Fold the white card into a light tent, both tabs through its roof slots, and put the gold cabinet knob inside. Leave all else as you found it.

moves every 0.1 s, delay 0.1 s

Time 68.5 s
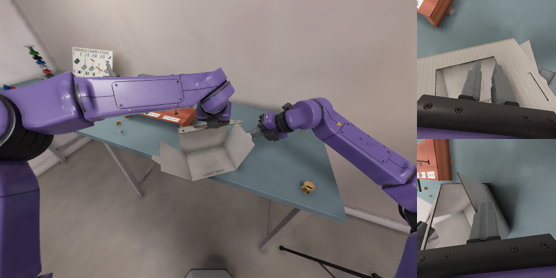C542 R542590357443571542575565492000e626579274 L509576355506582557599500490021e430529286 E500542

R518502509492494509500
R517499511488492513500
R511492512485490518500
R504487513481488522500e480508525
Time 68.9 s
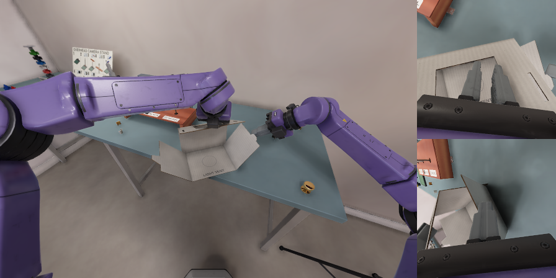C542 R548591360432567529567573489000e624581276 L509576355506582558599500490021e430529286 E500542

R496484512479486525500e472509533
R487484511478485526500
R478485509478485526500
R470486508477485526540
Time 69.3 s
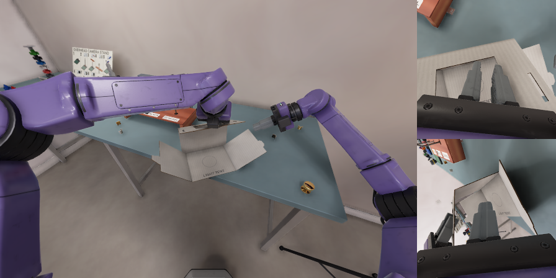C542 R546585364412548501546586478000e613583287 L509576355506582557599500490021e430529286 E500542

R466488507477486526500
R466488507478486526500
R470490506481488523500
R475492505484490519500
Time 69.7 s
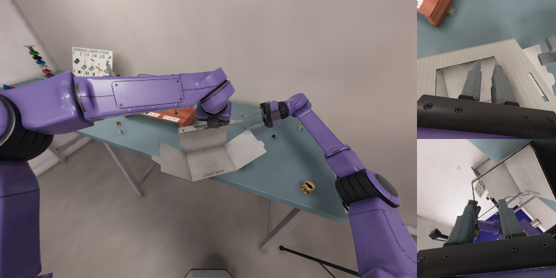C542 R535581366404515475524588460040e595585299 L509576355506582557599500490021e430529286 E500542

R484495503490494512500
R493497501495497506500
hold
hold
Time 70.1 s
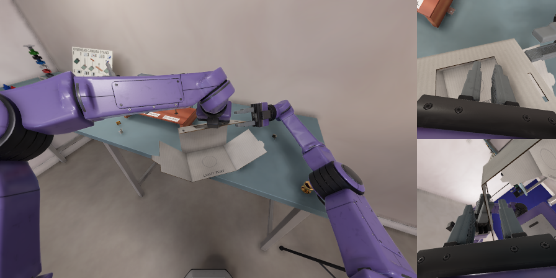C542 R530579367406498467515586451040e588585302 L509576355506582557599500490021e430529286 E500542

hold
hold
R496500499
R492500498
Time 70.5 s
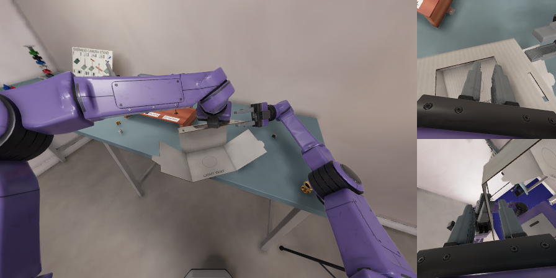C542 R530579367406498467515586451040e588585302 L509576355506582557599500490021e430529286 E500542

R485500495
R479500493499500500500
R477500493
R480500494
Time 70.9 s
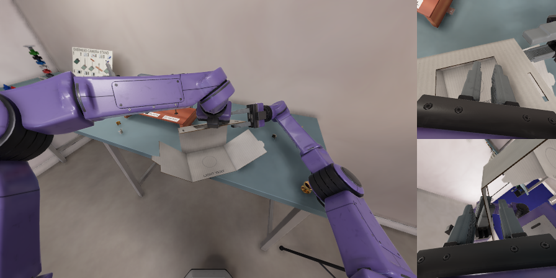C542 R523579365406498467516586451040e589588301 L509576355506582557599500490021e430529286 E500542

R487499496
hold
hold
hold
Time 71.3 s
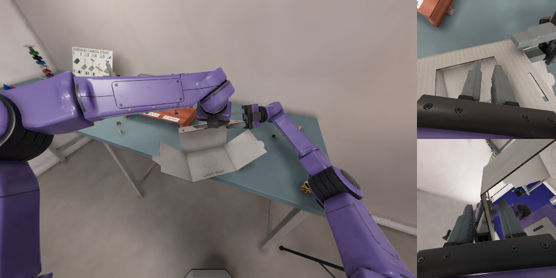C542 R520579364406498467515585450040e589589300 L509576355506582557599500490021e430529286 E500542

hold
R500500500500500500460
hold
hold
hold
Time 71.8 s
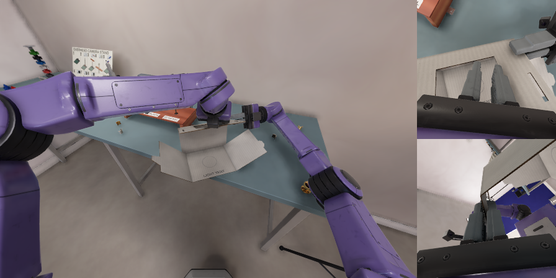C542 R520579364406498467515586450001e589589301 L509576355506582557599500490021e430529286 E500542

L500497498
L499491495
L499481490
L498470484
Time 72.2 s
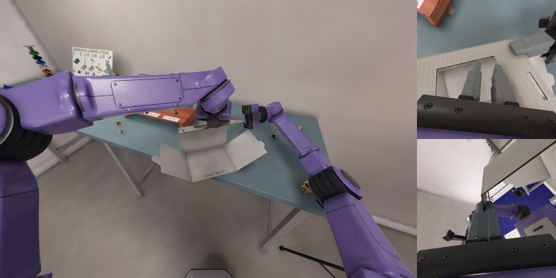C542 R520579364406498467515586451001e589589300 L508574354506582557599500490021e430528285 E500542

R502501500500501499500 L497463479
R504501502500503499500 L494459477499500499500
R509500505500506499500 L487464478499500496500
R515500508500509500500 L477473481499500492500
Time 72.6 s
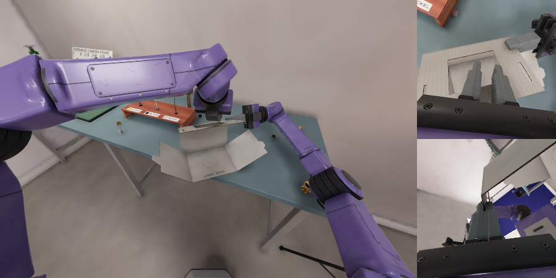C542 R521579365405498469515585450001e591590300 L507561347507582557599499490021e426523280 E500542

R519500510500511500500 L463486486498500487500
R521500511500512500500 L451495489498500483500
R522500512500513500500e524502487 L445506493497500480520
R522500512500513500500 L445514495497500479500
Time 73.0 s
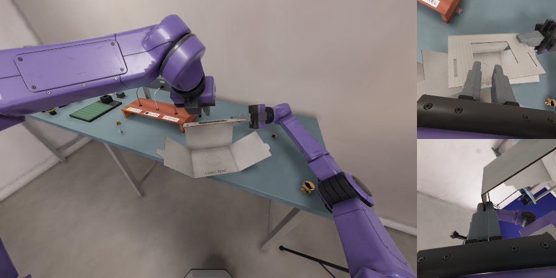C542 R527579368402498482508585449001e598592296 L494556342520580556598483490021e405529274 E500542

R522500512500514500500 L450524498497500478500
R522500511501514500500 L456533500497500478500
R520500510501513500500e521501485 L462540502497500479500
R517499509501511500500e517499488 L468545503497500481500
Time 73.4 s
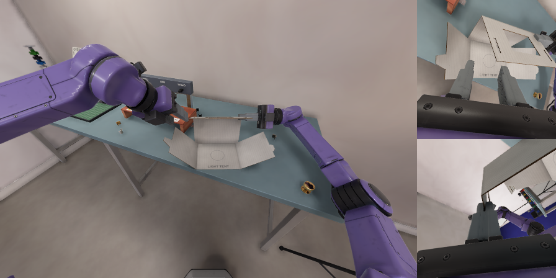C542 R535579372400498498499586448001e606593291 L477565341541574554590457490041e384548266 E500542

R513499506500508500500e513497492 L476547504498500483500
L483548504498500485500
R503500501 L489545503498500488500
L492540503499500490500
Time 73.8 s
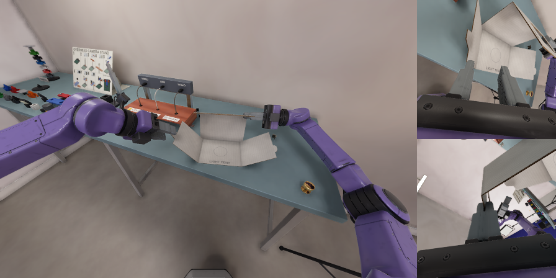C542 R539579374400498507494586449001e609593289 L469581342555565552579439492041e376562258 E500542

L495529502499500493500
hold
R500500500
hold
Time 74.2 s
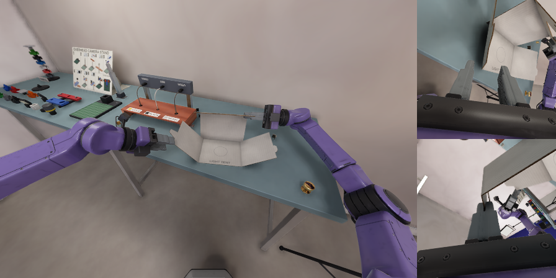C542 R539579374400498507494586449001e609593289 L467591343560561551574433492041e374566256 E500542

hold
L502502502
L504504505501500500500
L508507509
L511509513501500501500
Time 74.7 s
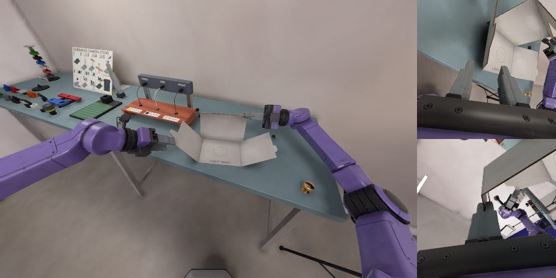C542 R539579374400498507494586449001e609593289 L468592344560561552574433492041e375565258 E500542

L511509514501500501500
L510508512
L507505507
L503503503501500500460
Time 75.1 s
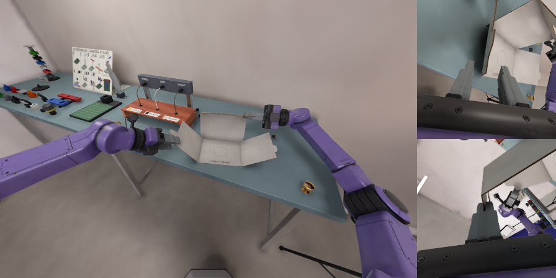C542 R539579374400498507494586449001e609593289 L471595348560561552575434491041e377564263 E500542

hold
hold
hold
L501499500500500501500
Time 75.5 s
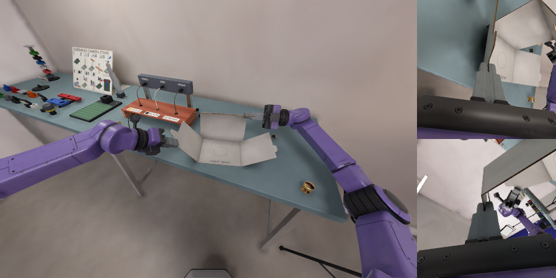C542 R539579374400498507494586449001e609593289 L472595349560561552575434491001e378564263 E500542

L504496501501500505500
L509493502501500510500
L516490503502500517500
L522487504502500523500
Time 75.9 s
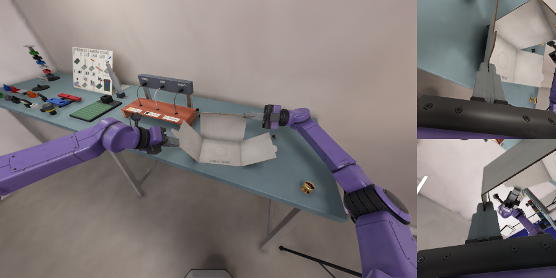C542 R539579374400498508494586449001e609593289 L474594349555565553579440491001e381560267 E500542

L527487504503500526500
L529488505503500527500
R500501500502500500500 L529491504503500527500
R499501500503500499500 L529493503503500526500
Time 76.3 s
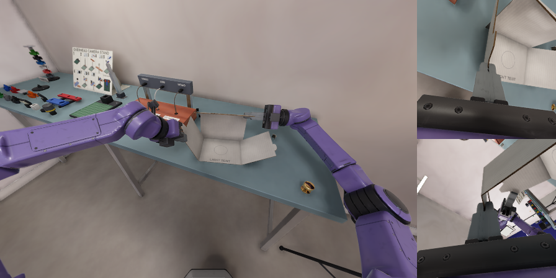C542 R539579374400498507495586449001e609593289 L483589351532577555594468490001e396545278 E500542

R499502499505500499500 L527495501502500524500
R499503499507500499500 L524497500502500521500
R500503499508500499500 L516499500501500514500
R500503500507500499500
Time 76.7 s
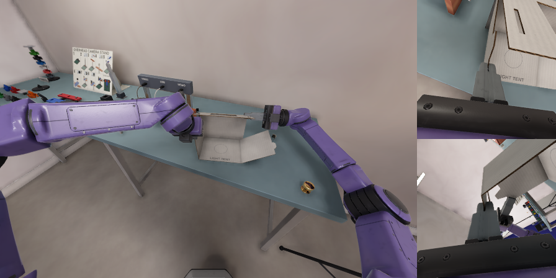C542 R539579374400498507495589455001e609593289 L492587351508582557599497490001e413534284 E500542

hold
hold
R499501500
hold
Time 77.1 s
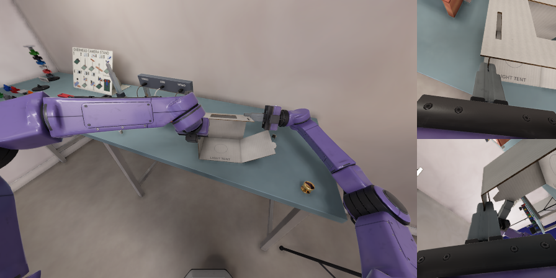C542 R539580374400498507496591459001e609593289 L493587351506582557599500489001e414533284 E500542

hold
R500502500502500499500
R500502500504500499500 L501500501
R500503500508500499500
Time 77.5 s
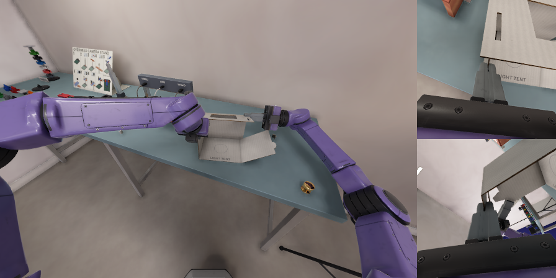C542 R539580374400499507496592461001e609593289 L493587351506582557599500489001e414533284 E500542

R500504499510500499500
R499505499512500498500
R499505499513500498500
R499505500513500498500
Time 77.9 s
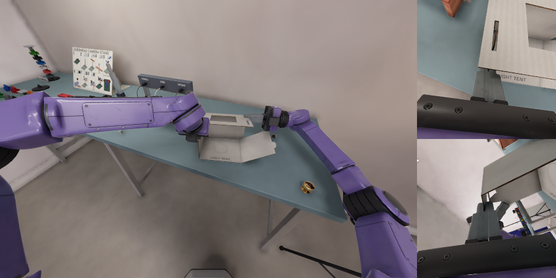C542 R539581374400499507497597474001e609594288 L493587352506582557599500489001e415533284 E500542

R499505500511500498500
R500503500507500499500
hold
hold
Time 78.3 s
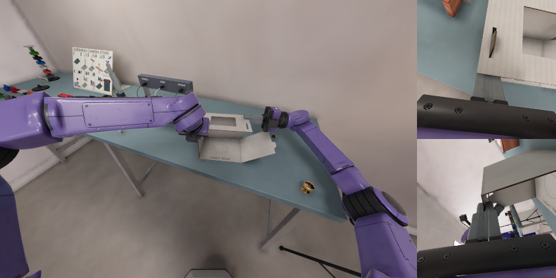C542 R539582373400499506498599484001e609595288 L493587352506582557599500490001e415533284 E500542

hold
L500501501500500500520
hold
hold
L500500500
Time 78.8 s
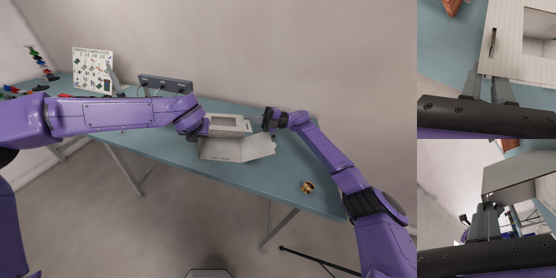C542 R539582373400499506498599484001e609595288 L493588352506582557599500490021e415533284 E500542

L500500499
L499498494
L498495488
L498489480
L499482475
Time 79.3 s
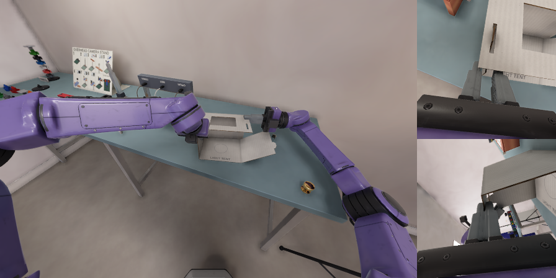C542 R539582373400499506498599484001e609594288 L493586348506582557599500490021e413532282 E500542

L504471480
L510464490
L519464505
L527471517
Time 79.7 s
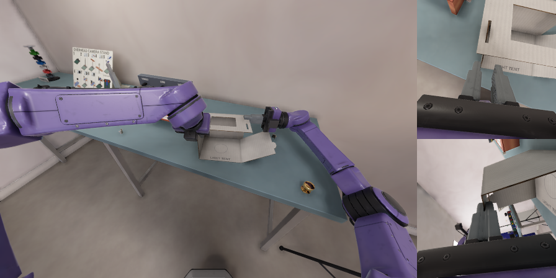C542 R539582373400499506498599484001e609595288 L496575344506582558599500490021e415528279 E500542

L533485527
L535498530
L530507525
L522512517
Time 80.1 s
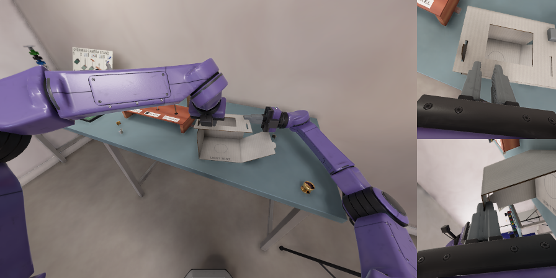C542 R539582373400499506498599484001e609595288 L507572353506582557599500490021e428528285 E500542

L512512509
L504511503
R499501500 L500507500
L500504500
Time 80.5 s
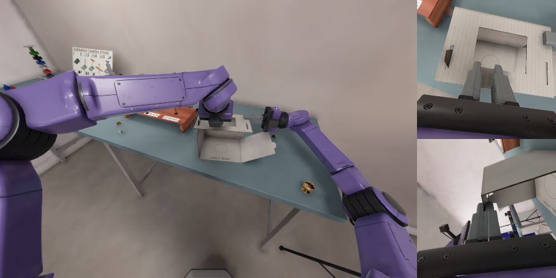C542 R539582373400499507498599484001e609595288 L510576355506582557599500490021e431529287 E500542

hold
hold
R500501500
L499500500500499500540
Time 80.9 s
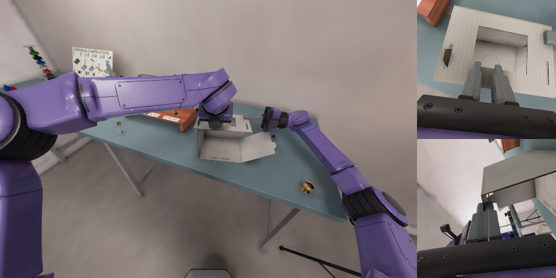C542 R539582373400499507498599484001e609595288 L510576355506582557599500490021e431529287 E500542

L499500500500499500540
L500500500500500500540
L500500500500500500533
hold
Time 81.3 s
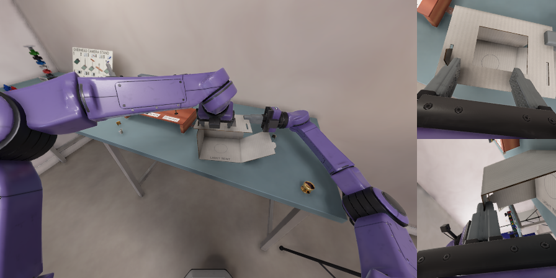C542 R539582373400499507498599484001e609595288 L510576355506582557600500490094e431529287 E500542

hold
L500500501
L503498505
L505497509500501501500
L509496515500501503500
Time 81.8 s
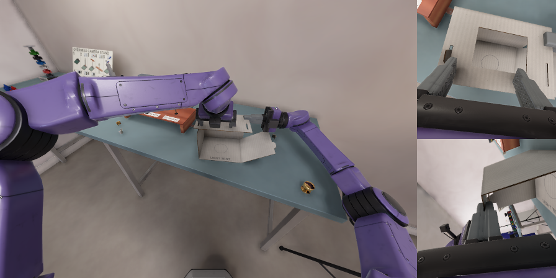C542 R539582373400499507498599484001e609595288 L510575356505582557599500490094e432529287 E500542

L510497519500501504500
L510502518500500505500
L508508514501500505500
L506511508501500504500
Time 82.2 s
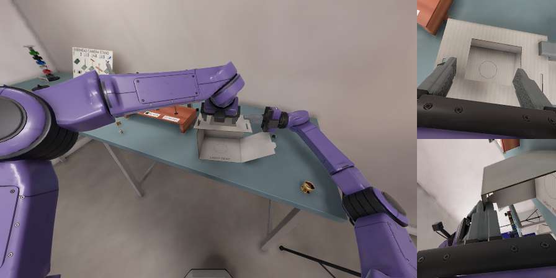C542 R539582373400499507498599484001e609595288 L513576362501582557599506490094e440531289 E500542

L504511503501500503500
hold
L500504499
hold
